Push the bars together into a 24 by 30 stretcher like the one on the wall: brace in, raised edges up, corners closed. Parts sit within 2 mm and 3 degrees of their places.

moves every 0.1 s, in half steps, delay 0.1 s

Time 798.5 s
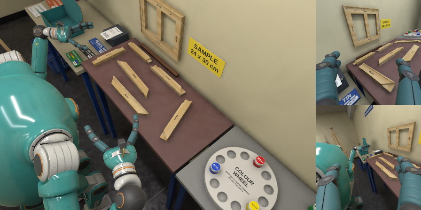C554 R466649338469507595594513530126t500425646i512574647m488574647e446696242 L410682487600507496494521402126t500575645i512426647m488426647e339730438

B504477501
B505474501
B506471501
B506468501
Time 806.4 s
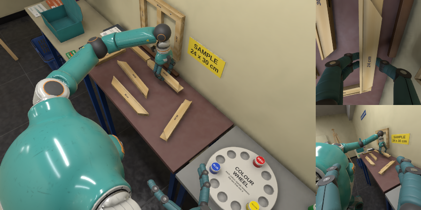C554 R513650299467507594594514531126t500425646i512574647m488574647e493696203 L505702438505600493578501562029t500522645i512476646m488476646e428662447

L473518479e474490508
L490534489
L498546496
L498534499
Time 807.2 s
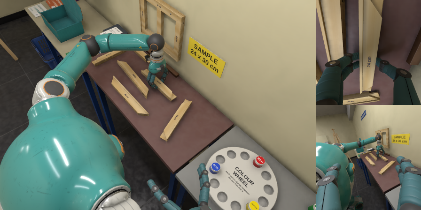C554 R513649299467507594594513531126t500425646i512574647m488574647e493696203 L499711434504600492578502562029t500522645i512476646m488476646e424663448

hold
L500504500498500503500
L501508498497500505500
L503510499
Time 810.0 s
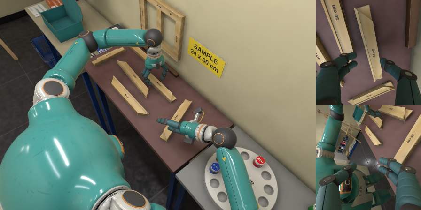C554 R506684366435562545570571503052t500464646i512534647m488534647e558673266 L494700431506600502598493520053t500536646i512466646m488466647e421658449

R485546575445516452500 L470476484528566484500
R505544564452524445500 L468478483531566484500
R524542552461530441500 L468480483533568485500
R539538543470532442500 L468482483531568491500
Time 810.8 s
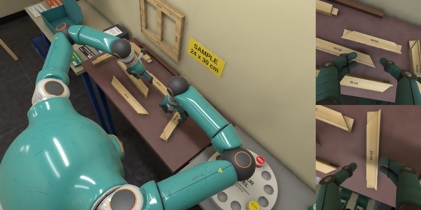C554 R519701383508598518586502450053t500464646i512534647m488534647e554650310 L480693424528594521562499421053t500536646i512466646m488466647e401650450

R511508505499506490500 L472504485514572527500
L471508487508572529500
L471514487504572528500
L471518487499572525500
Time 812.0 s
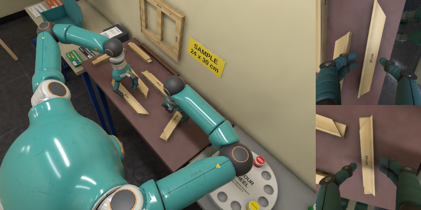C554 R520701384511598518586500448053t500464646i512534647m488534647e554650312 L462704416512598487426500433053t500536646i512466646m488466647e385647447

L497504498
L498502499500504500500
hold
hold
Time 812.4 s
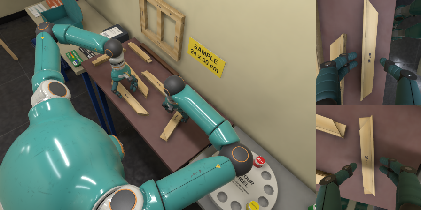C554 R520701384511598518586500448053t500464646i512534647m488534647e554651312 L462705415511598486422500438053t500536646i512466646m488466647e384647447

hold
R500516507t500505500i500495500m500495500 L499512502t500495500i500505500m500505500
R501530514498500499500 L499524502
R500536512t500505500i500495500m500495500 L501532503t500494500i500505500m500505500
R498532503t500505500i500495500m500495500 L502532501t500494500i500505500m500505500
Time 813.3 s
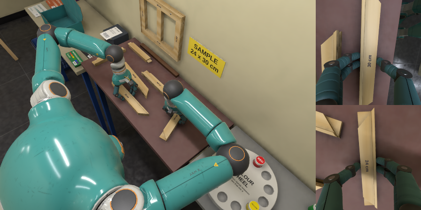C554 R520710386511598517586500448034t500474646i512524647m488524647e553655313 L462712416511598486422500438033t500525646i512475647m488475647e385650448

Rt500507498i500495498m500495498 Lt500487495i500509497m500510497
Rt500521492i500485494m500485494 Lt500474488i500519493m500520493
Rt500533484i500477490m500477490 Lt500465482i500526490m500527489
Rt500535483i500474490m500475490 Lt500467483i500526490
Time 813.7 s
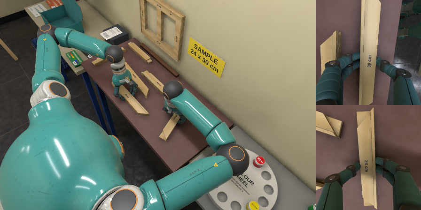C554 R520710386511598517586500448030t500475645i512522646m488522646e553655313 L462712416511598486422500438029t500522645i512476646m488476646e385650448

Rm500474489 Li500527490m500527489
Ri500474490
R500496500
R500474500
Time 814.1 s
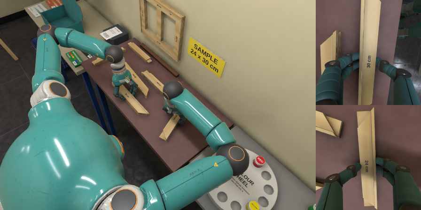C554 R520709386511598517586500448029t500476645i512522646m488522646e553655313 L462712416511598486422500438029t500522644i512476646m488476646e384650448

R501452498 L500496500
R504442486500502500500 L498474499
R509442470500506500500e508460475 L501452498
R517438445500514500500 L516446496
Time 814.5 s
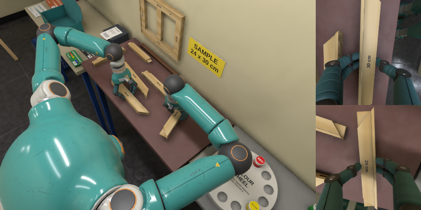C554 R521696381512598517584500445029t500476645i512522646m488522646e554648311 L462705416511598486422500438029t500522644i512476646m488476646e384648447

R525438421500520500500 L536452494
R533442396500524500500 L567462490498500499500
R537444382500528500500 L595466486
R536464384499528502500 L618470483501498498500
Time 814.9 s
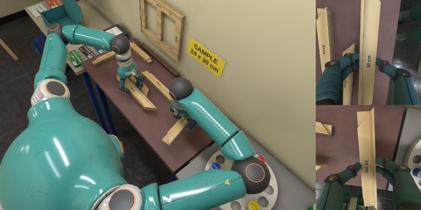C554 R528684358515598515572500430029t500476645i512522646m488522646e559640291 L479697413511598485422500438029t500522644i512476646m488476646e401653450

R531482395499526502500 L632472480e647516494
R524494423498520499500 L638484477501500498500
R515500453498512499500 L640494478
R506500478 L641508481502500497500
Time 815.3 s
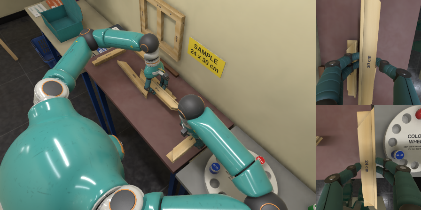C554 R532683344517598513563500422029t500476645i512522646m488522646e559638273 L506694409512598486422500437029t500522644i512476646m488476646e433656446

R502500492499502502500 L636520480
R501500498 L624528482
L605528485
L575526489
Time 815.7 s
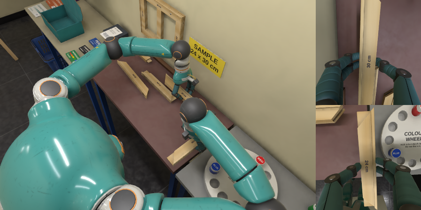C554 R533683342516598512562500421029t500476645i512522646m488522646e559638272 L533700405512598487422501437029t500522644i512476646m488476646e456657434

L545526495
L522538499t500469485i500527489m500528489
L509548501
L502536501501500498500
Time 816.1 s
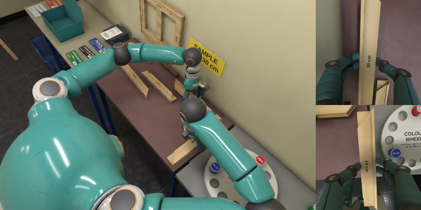C554 R533683343516598512562500422029t500476645i512522646m488522646e559638272 L539709404513598487422502437029t500522644i512476646m488476646e460661430

L501514503
L499504502
hold
hold
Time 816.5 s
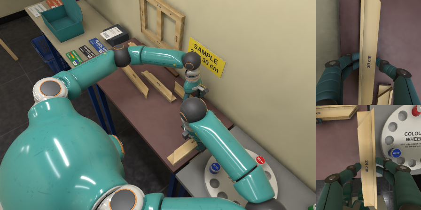C554 R533683343516598512562500422029t500476645i512522646m488522646e559638272 L539710404514598488422503437029t500522644i512476646m488476646e460662430

hold
L500506500505500496500
L502514501507500493500
L502516501
L500512500501500498500
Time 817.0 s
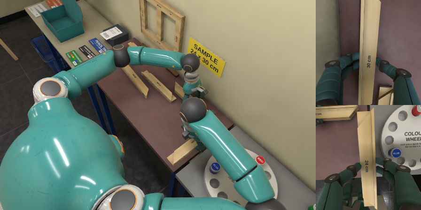C554 R533683343516598512562500422029t500476645i512522646m488522646e559638272 L539712404517598491422507438029t500522644i512476646m488476646e459663431

L500508500
L502504501
hold
hold
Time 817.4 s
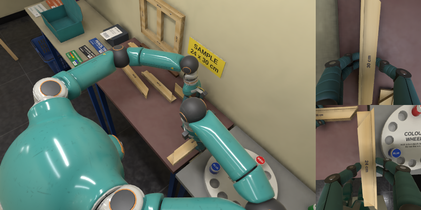C554 R533683342516598512562500422029t500476645i512522646m488522646e559638272 L540713404517598491422508438029t500522644i512476646m488476646e459664431

Lt500476490i500521492m500521492
L500502500t500492497i500508498m500508498
Lt500501500i500499500m500499500
Lt500502500i500498500m500498500
L500500500t500503500i500497500m500497500
L500496500t500504500i500497500m500497500
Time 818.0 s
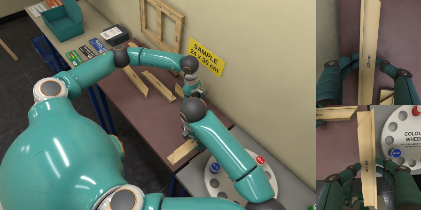C554 R533683343516598512562500422029t500476645i512522646m488522646e559638272 L540713404517598491422508438034t500523644i512473646m488473647e459664431

L500478500t500511501i500493500m500493500
L497460501500498500500i500495500m500495500
L491456506500490500500
L482464517499480502500
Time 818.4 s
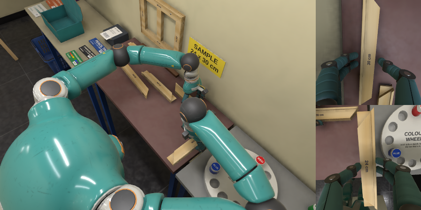C554 R533683343516598512562500422029t500476645i512522646m488522646e559638272 L539707404517598491423508436049t500533645i512467646m488467647e458660432

L472470534498464499500
L462476551496450495500
L453478562496438491500
L448476566497430486500
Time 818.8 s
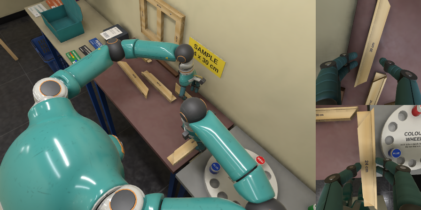C554 R533683343516598512562500422029t500476645i512522646m488522646e559638272 L531700415523597497452508412051t500535645i512467646m488467647e448658439

L445476567498428480500
L446478565500428477500
L448478566498428476500
L448480566497428475500
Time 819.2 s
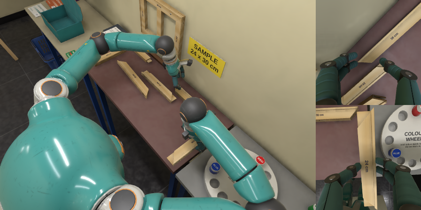C554 R533683343516598512562500422029t500476645i512522646m488522646e559638272 L521696428534593510500511401051t500535645i512467646m488467647e430657447

L447484568495430474500
L447486568492430474500
L445490572487430478500
L444496573482430480500
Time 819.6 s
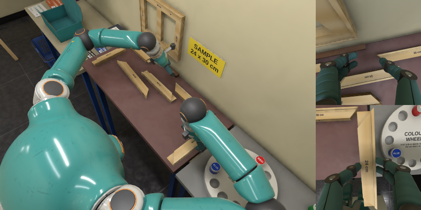C554 R533683343516598512562500422029t500476645i512522646m488522646e559638272 L509692444541587527553502415051t500535645i512467646m488467647e414656450

L444502573475430483500
L444506576470432484500
L443512578468434483500
L443516578468434483500
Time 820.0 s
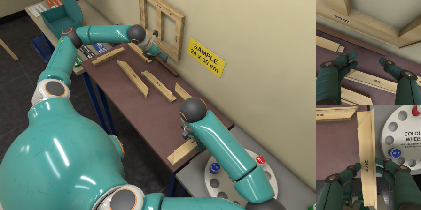C554 R533683342516598512562500422029t500476645i512522646m488522646e559638272 L497693461536588531587480455051t500535645i512467646m488467647e401656451

L442520579470434484500
L440522578474432484500
L441524577482430484500
L445524574489430484500
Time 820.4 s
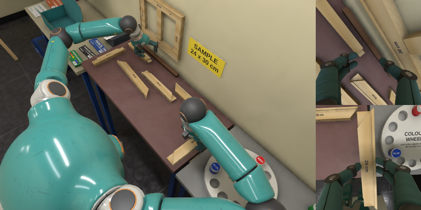C554 R533683343516598512562500422029t500476645i512522646m488522646e559638272 L484697478531590530593465509051t500535645i512467646m488467647e391655449

L449522568497436486500
L457518558503444488500
L471512541502458492500
L483508525501474498500
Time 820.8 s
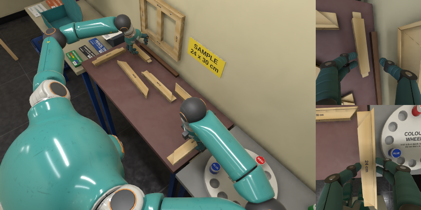C554 R533683343516598512562500422029t500476645i512522646m488522646e559638272 L472702493523588541573457552051t500535645i512467646m488467647e388656449

L491506511502488501500
L496502502500496500500
hold
hold
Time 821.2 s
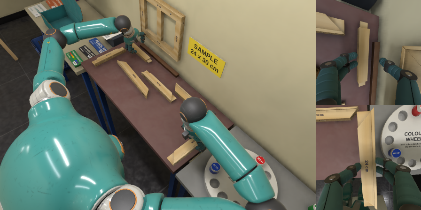C554 R533683343516598512562500422029t500476645i512522646m488522646e559638272 L471703495520588543570457556051t500535645i512467646m488467647e388656449

hold
L505518503497500505500t500495500i500505500m500505500
L509534505495500509500
L507536504493500507500t500495500i500505500m500505500
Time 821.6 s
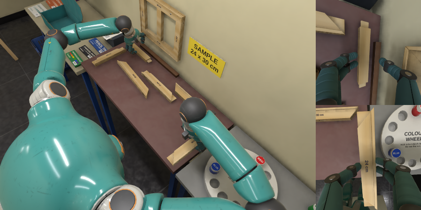C554 R533683342516598512562500422029t500476645i512522646m488522646e559638272 L472706495517590541572460557044t500531645i512470646m488470647e391658449

L502528504493500507500t500495500i500505500m500505500
L501522503484498523500t500495500i500505500m500505500
L501520503474498535500t500495500i500505500m500505500
L503512499475500529500t500495500i500505500m500505500
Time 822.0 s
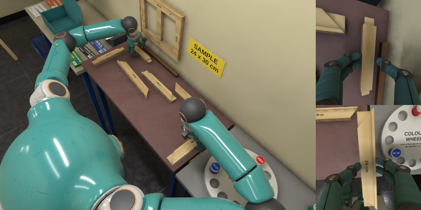C554 R533683343516598512562500422029t500476645i512522646m488522646e559638272 L472712496500596527577483562031t500525645i512476646m488477646e402662450

L498506496484500518500t500496500i500504500m500505500
L493506493489500514500t500501500i500504500m500499500
L493506493491500511500t500498500i500501500m500501500
L495504497495500509500t500485495i500509497m500509497
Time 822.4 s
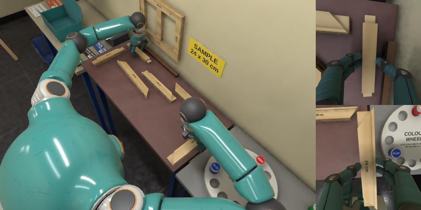C554 R533683342516598512562500422029t500476645i512522646m488522646e559638272 L471713494491598519578495562030t500526646i512479647m488479646e409662450

L498504499497500505500t500472488i500518493m500518494
L498502499498500503500t500465482i500525489m500525490
Lt500467483
Li500526489m500526489
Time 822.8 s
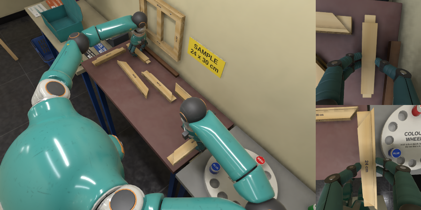C554 R533683342516598512562500422029t500476645i512522646m488522646e559638272 L470713494488598517578499562025t500522644i512479646m488479646e411662450

Rt500533484i500473489
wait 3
L499502502
hold
hold
L499502502
hold
hold
L497478501518500478500
L498452496530502462500
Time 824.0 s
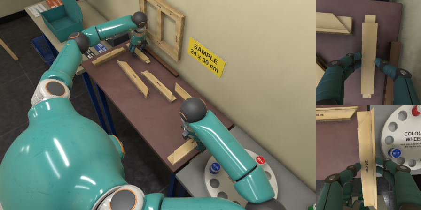C554 R533683343516598512562500422029t500476645i512522646m488522646e559638272 L470712494494597522578491562025t500522644i512479646m488479646e406661450

L502444482517506480500
L514454466495512509500
L531466442484524526500
L538474418483536527500e560484502
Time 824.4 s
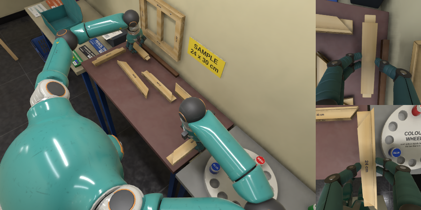C554 R533683342516598512562500421029t500476645i512522646m488522646e559638272 L472702489499597526581486556025t500522644i512479646m488479646e405657451

L543476395489544519500e538474500
L546474383496548507500e522476499
L549480378499550502500e520476498
L552482377500552500500e530478497
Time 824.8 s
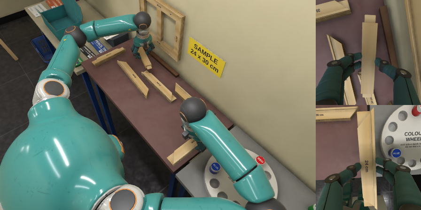C554 R533683342516598512562500422029t500476645i512522646m488522646e559638272 L482697465496598521597498526025t500522644i512479646m488479646e412652450

L552488377499552502500e543478496
L550494376499550502500e554488493
L550498376500550500500e563500489
L550506376500552500500e565492486
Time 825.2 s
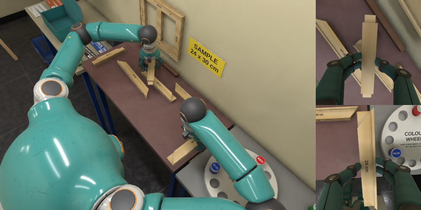C554 R533683343516598512562500422029t500476645i512522646m488522646e559638272 L494694434505598522598499482025t500522644i512479646m488479646e423650449

L550512376499552502500e574490479
L552516377499552502500e578504475
L551522379499552502500e586514466
L550524380500550500500
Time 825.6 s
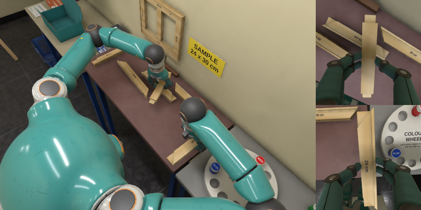C554 R533683342516598512562500422029t500476645i512522646m488522646e559638272 L504697410511598518586500449025t500522644i512479646m488479646e441650443

L545522392500544500500
L537524408500538500500
L528520435498528499500
L515520460498518499500
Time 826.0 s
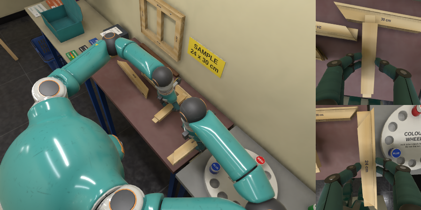C554 R533683342516598512562500422029t500476645i512522646m488522646e559638272 L513703388516598514565500424025t500522644i512479646m488479646e455653435

L507532481500508500500
L504542493
L503532499498500499500
L500514500
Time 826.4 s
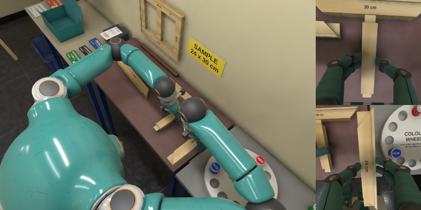C554 R533683343516598512562500422029t500476645i512522646m488522646e559638272 L515710384517598513561500421025t500522644i512479646m488479646e457657433

hold
hold
L500500500
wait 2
L501504505499502502500
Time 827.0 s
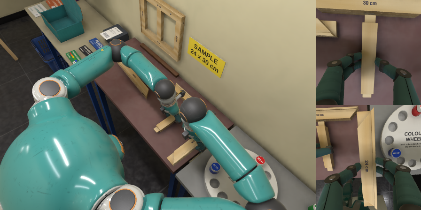C554 R533683343516598512562500422029t500476645i512522646m488522646e559638272 L515711384517598512561499421025t500522644i512479646m488479646e456658433

L502508508496502502500
L503510507t500469485i500527488
L504508505
L502506504
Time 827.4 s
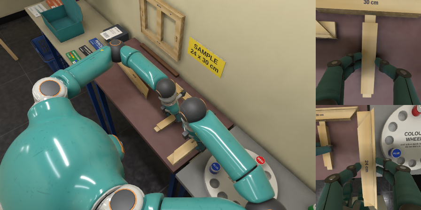C554 R533683343516598512562500422029t500476645i512522646m488522646e559638272 L516713386516598511560499420025t500522644i512479646m488479646e455659434

hold
L502502501
R500500500
hold
L500502500
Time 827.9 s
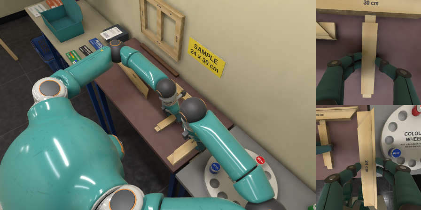C554 R533683342516598512562500422029t500476645i512522646m488522646e559638272 L516713386516598511560499420025t500522644i512479646m488479646e456659434

hold
L503502502
L509502508
L520502517
L530502523
L535502526
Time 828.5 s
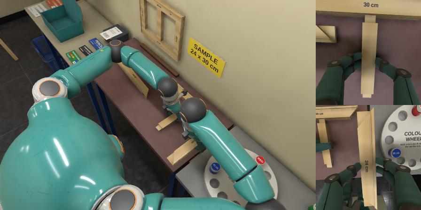C554 R533683342516598512562500422029t500476645i512522646m488522646e559638272 L519713388516598511561499420025t500522644i512479646m488479646e456659434

L536500529
L536500529
L533500527
L527500521
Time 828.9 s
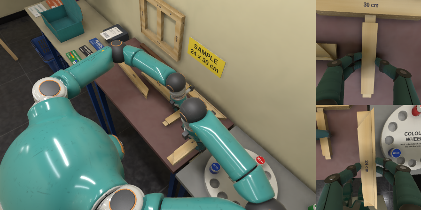C554 R533683342516598512562500422029t500476645i512522646m488522646e559638272 L527713395516598511560499420025t500522644i512479646m488479646e458658432

L523500516
L519500514
L520500517
L522500521
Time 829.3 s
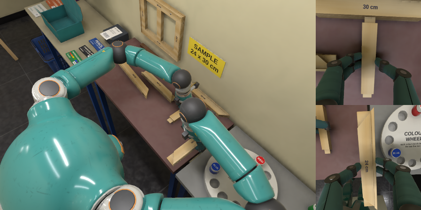C554 R532683342516598512562500422029t500476645i512522646m488522646e559638272 L531713397516598510560499420025t500522644i512479646m488479646e459658431

L524500522
L518500516
hold
L512500512t500468484i500525490
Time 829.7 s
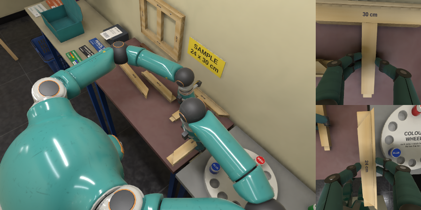C554 R532683342516598513562500422029t500476645i512522646m488522646e559638272 L533713399516598510560499420025t500522644i512479646m488480646e460658431

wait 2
L508500510t500483494i500514496m500513496
L506500506t500501500i500501500m500501500
L502500504t500501500i500499500m500499500
L501500503t500502500i500498500m500498500
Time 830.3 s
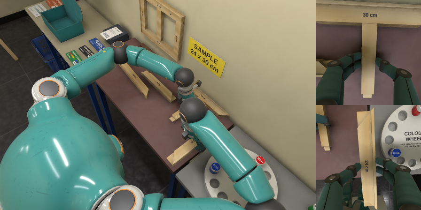C554 R533683342516598512562500422029t500476645i512522646m488522646e559638272 L533713399516598511560498420029t500524645i512478647m488478646e459658431

L498498499t500502500i500496500m500496500
L498492499t500507500i500491500m500491500
L500476500t500511500i500490500m500488500
L499464502500498500500t500508500i500492500m500491500
